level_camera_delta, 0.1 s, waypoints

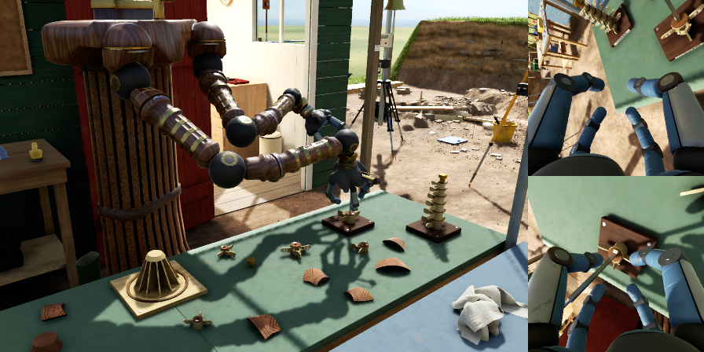R 316 629 1577, 17 87 46, -97 23 -7, 64, tips 0 -42 178, 43 0 179, 0 42 178, -42 0 179. L 319 495 1837, 72 63 -28, -55 28 -78, 58, tips 0 39 179, 39 0 178, 0 -39 179, -39 0 179. Base. Camera 769, 0 33 95, 100 0 0

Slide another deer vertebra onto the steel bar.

R461469448504522499499t500500500i499500500m501500500r499500500 L484521452477506513500t500500500i500500500m500500500r500500500 B500500500
